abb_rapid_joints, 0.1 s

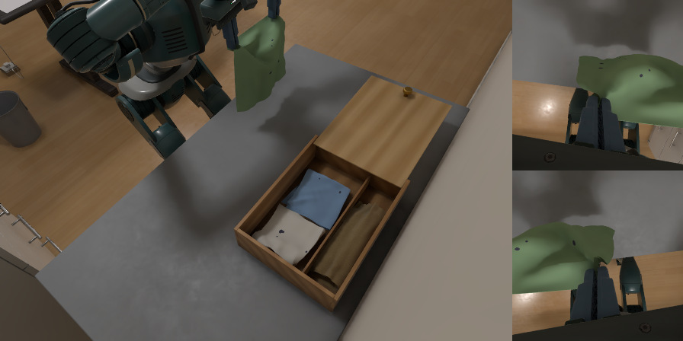R joints 127 26 -87 107 -52 94 80, 324 -40 271, 0 7 -100, 8 -99 -7, 3. L joints 122 41 -83 114 -54 101 76, 325 125 268, -1 -7 -100, -5 -100 7, 3. Torso joints 259. Base. Camera 841 -560 739, -40 43 -80, 79 62 -6
T_ROB_R: MoveAbsJ [126.8,26.2,-87.0,107.2,-52.2,93.6,80.1], vmax, fine, tool0;
T_ROB_R: g_MoveTo 2.7;
T_ROB_L: MoveAbsJ [122.3,41.2,-82.6,114.1,-53.8,100.9,76.5], vmax, fine, tool0;
T_ROB_L: g_MoveTo 2.7;
Set_torso [259.3];
Set_base [0.0,0.0,0.0];

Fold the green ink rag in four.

T_ROB_R: g_MoveTo 4.5;
T_ROB_L: MoveAbsJ [122.3,41.2,-82.6,114.1,-53.8,101.0,76.5], vmax, fine, tool0;
T_ROB_L: g_MoveTo 5.3;
Set_base [0.0,0.1,0.0];
